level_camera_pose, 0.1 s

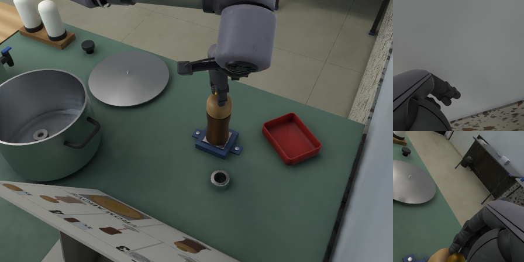R 33 489 489, -1 100 0, -8 0 100, 17, tips 14 29 124, 22 61 126, 5 61 126, -12 43 56, -28 40 51. L 339 440 751, 0 100 0, -99 0 15, 96, tips 15 12 123, 26 -105 124, 5 -106 125, -16 -106 122, -40 -102 103. Base. Camera 644, -2 78 63, 100 2 0
R508622372499600500492500600017t500500500i500500500m500500500r500500500l500500500 L585610438500600500401500515096t500500500i500500500m500500500r500500500l500500500 B500500500

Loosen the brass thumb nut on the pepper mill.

R508622372500600500538500593024t501496500i500506500m500504499r500500501
